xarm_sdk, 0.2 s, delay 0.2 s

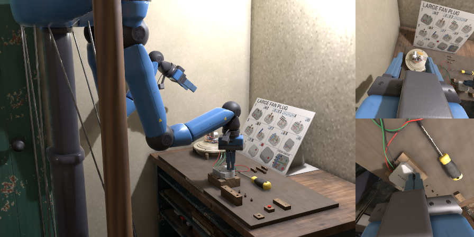R 485 -162 91, 0 0 -100, 83 -56 0, 6. L 513 251 348, 77 0 -64, 0 -100 0, 62. Base. Camera -318 -1448 638, 40 89 -23, 91 -41 -2
right.set_servo_cartesian([485.5, -161.5, 91.4, 179.9, 0.0, 55.7])
right.set_gripper_position(54)
left.set_servo_cartesian([513.2, 250.6, 347.9, -179.7, -50.0, -0.2])
left.set_gripper_position(563)
base.move(0.0, 0.0, 0.0)

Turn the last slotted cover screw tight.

right.set_servo_cartesian([485.7, -161.6, 91.1, 179.9, 0.0, 39.0])
right.set_gripper_position(0)
left.set_servo_cartesian([513.2, 250.3, 348.0, -179.7, -50.0, -0.2])
base.move(-0.1, 0.0, 0.0)
